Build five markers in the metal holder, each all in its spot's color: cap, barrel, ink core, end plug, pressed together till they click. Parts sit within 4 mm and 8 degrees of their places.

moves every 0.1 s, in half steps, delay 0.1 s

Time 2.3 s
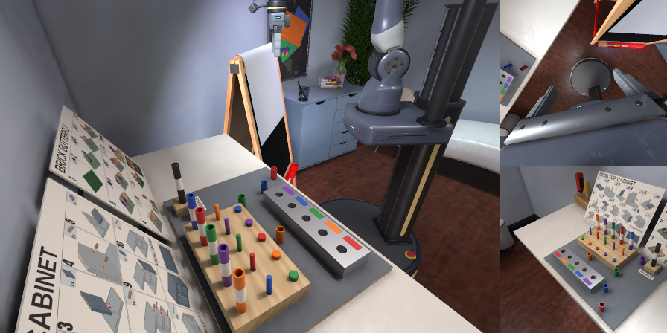C531 R526532504501600500502500600110e607451496

hold
B501503502
B505512506
B510525512
R498500494 B514537518
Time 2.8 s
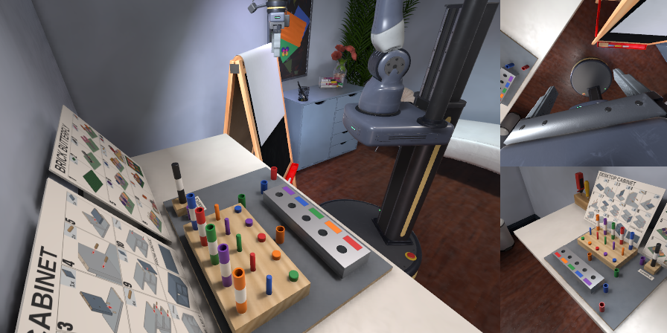C531 R524531499501600500500500600110e606451494

B516546523
B519553526
B520557527
B521559528
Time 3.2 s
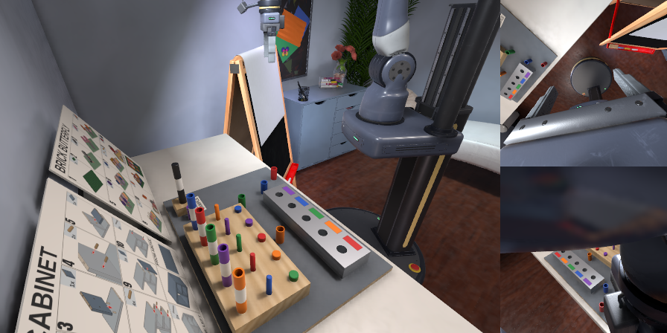C531 R516531470501600500493500600110e599451472

B520556528
B519552526
B516545522
B513536518
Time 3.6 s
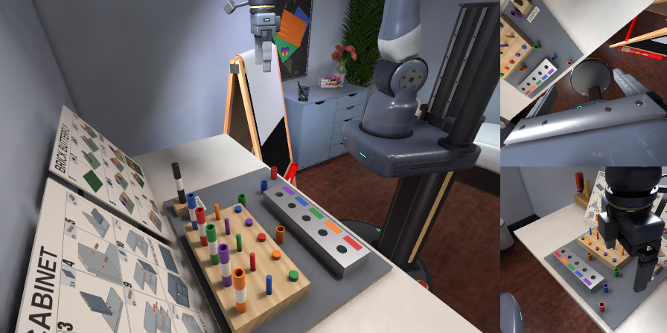C531 R510532435501600500485500599110e592451444

B509524513
B505512507
hold
hold
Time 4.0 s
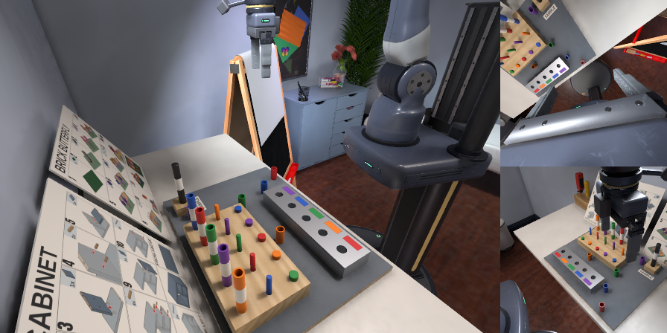C531 R508532422501600501482500598110e589451431

hold
hold
R505510492500492500460
R509522479500484500460
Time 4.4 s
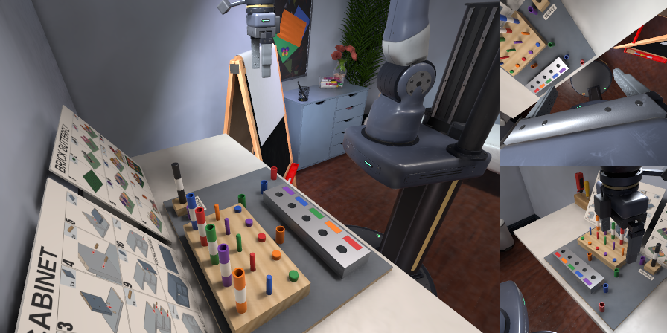C531 R508532422501600500481500598110e589451431

R515540460500482500460
R520558445500482500462
R523568437498482501500
R524568435499482503500
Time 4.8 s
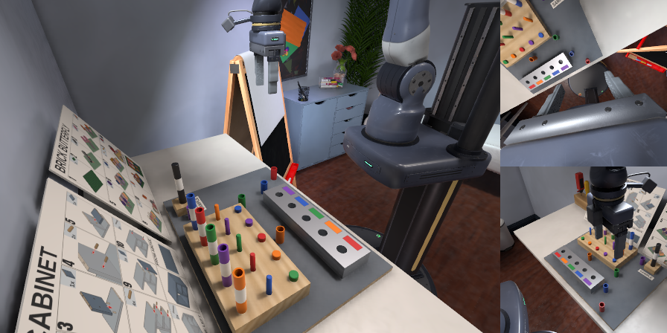C531 R512542412501600501468500595075e589452429

R524564439499482503500
R523560444500482500500
R519548454500482500500
R516538464498484501500
